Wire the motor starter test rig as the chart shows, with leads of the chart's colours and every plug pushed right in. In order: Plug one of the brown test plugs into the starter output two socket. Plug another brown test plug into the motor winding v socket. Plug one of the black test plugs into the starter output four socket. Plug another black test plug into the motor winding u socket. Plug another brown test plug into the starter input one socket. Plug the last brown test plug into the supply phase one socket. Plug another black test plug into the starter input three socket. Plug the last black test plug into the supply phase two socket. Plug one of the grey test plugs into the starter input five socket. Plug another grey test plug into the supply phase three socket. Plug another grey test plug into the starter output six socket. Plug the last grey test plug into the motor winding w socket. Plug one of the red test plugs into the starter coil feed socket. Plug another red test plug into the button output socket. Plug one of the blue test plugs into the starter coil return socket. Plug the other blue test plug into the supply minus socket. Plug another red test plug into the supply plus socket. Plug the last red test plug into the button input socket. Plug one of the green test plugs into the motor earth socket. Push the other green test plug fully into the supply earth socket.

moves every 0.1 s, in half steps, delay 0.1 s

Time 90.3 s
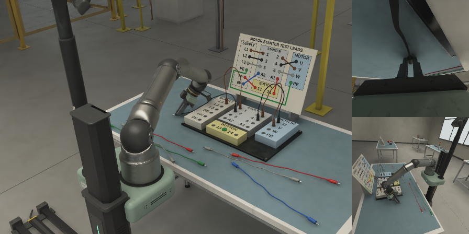C530 R486761713441580493511500401012e482672646

R502456500501500486500
R502436498503500476500
R505426497503502468500
R511422498504502464500e435418478
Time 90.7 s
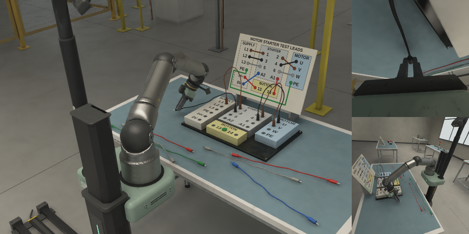C530 R486752713449586494511500401012e477662645

R517424498504502464500e435430478
R524428495502502462500
R536440494502504462500
R547452492502502462500
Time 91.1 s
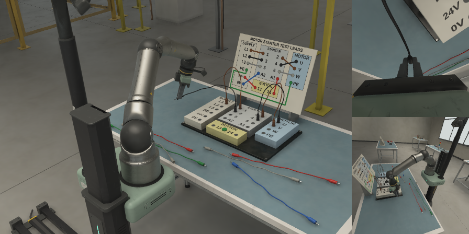C530 R490736712474596498509500400012e464646640

R557466492502502462500
R561476491502502462500
R564486489502502464500
R563490491502502464500
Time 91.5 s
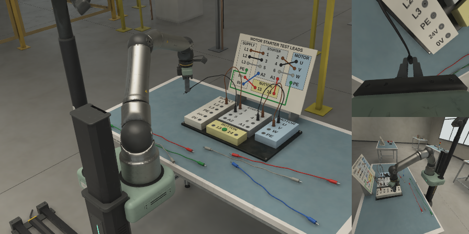C530 R502728710502600500507500400012e456640636

R563494491502504462500
R561498491502504462500
R561502491502502462500
R561508491502502462500
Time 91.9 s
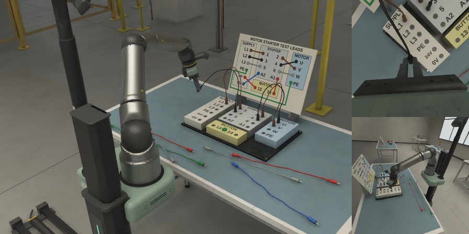C530 R515726708530595501505500400012e449640637

R560512495502502462500
R558518496500502461500
R556524498500504461500
R554530497502504462500
